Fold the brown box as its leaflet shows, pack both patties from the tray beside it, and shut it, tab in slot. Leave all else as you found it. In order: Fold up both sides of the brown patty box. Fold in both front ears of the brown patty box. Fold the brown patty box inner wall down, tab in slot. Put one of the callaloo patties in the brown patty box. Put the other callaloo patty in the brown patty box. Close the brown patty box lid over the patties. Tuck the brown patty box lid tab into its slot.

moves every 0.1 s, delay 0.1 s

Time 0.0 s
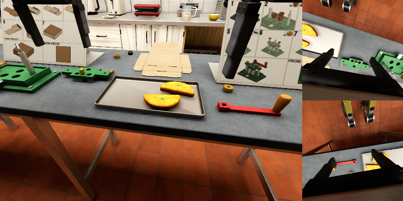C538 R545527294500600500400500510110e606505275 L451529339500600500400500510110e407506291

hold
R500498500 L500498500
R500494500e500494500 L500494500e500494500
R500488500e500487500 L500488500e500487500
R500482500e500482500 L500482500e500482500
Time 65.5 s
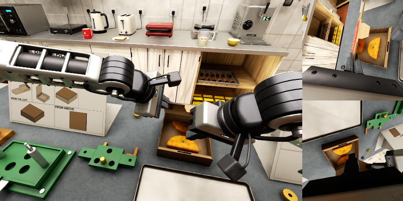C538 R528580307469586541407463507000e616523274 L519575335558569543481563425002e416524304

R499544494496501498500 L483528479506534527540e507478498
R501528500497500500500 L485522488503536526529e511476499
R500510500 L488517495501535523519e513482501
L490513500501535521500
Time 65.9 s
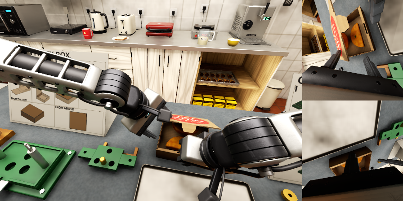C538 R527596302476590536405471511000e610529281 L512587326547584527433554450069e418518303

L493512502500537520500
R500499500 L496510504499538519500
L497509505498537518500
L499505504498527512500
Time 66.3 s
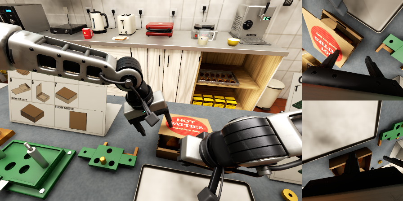C538 R527596302476591535405471511000e610529281 L509592327529595507405530496080e426517306

L500502501499512505500
hold
hold
R502504508498501501500 L500504499500500500500
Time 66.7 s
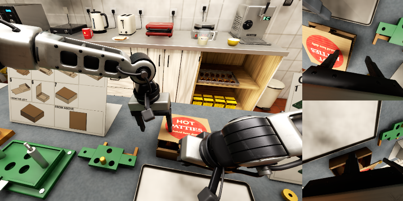C538 R527596302476591535405471511000e610529281 L508593328520598499404519519080e431519308

R504507515497501501500 L500507499500501500500
R504505514 L500509498
R502502509499500500500 L500507499
R501499506 L499506499
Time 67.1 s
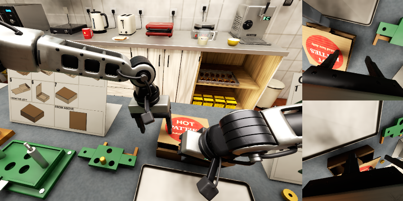C538 R528598306476591532405470513000e611530280 L508595327520598499404520519080e431520308

R500499505 L499506499
R500500504 L500503499
R501500504 L500503499
R501500504
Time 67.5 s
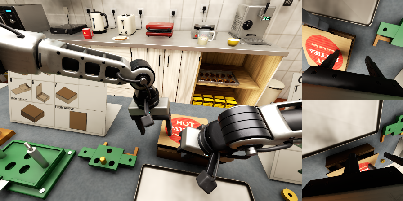C538 R528598308476592532405470513000e611530281 L508596327520598499404520519080e431521308

R501499504 L500504499
L500506499
R500499501 L500507499
L500507498
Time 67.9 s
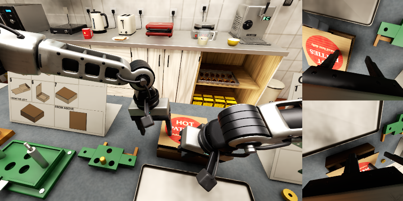C538 R528599309476592532405471513000e611530280 L508597327520598499404520519080e431521308

R500499501
L499507499
hold
L499506499
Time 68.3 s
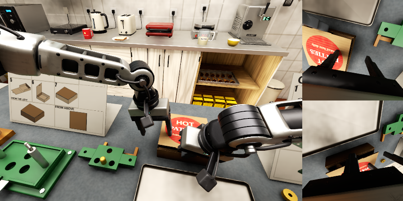C538 R528598309476592532405471513000e611530280 L508597327521598499404521519080e431521309

R500500500 L500504499
L500502499
R500500499 L500499499
L500497500
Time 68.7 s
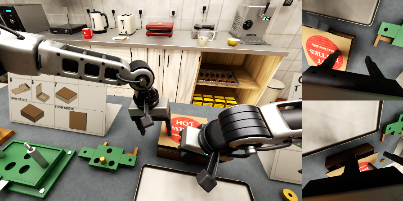C538 R528598309476591532405470513000e611530280 L508597327521598499404521519080e431521308

R500500499
hold
R500500499
hold
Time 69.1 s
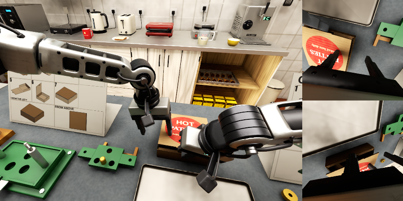C538 R528598308476591533405470513000e611530280 L508596327520598499404519519080e431521308

hold
hold
L500499500
L500498500
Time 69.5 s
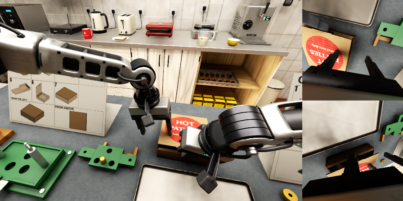C538 R528598308476591532405470513000e611530280 L508596327520598499404519519080e432521308

L500497500
L500498501
L500499501
hold
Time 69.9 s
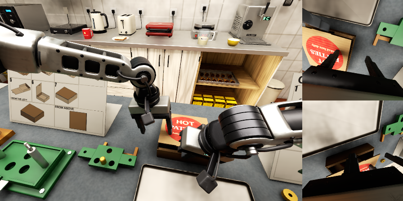C538 R528598308476591532405470513000e611530280 L508595327520598499404519519080e431520308

hold
R499500499
R499500498 L500501500
L500503499
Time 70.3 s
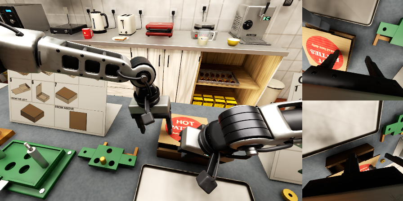C538 R528598308476591532405470513000e611530280 L508595327520598499404519519080e431520308

L500504499
hold
L500501500
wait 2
L500502500
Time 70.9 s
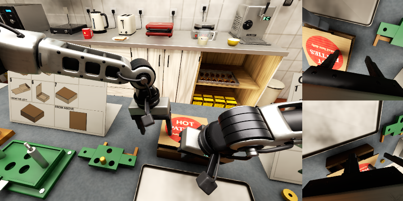C538 R528598308476591532405470513000e611530280 L508596327520598499404519519080e431521308

L500503500
L500503500
hold
L500504499
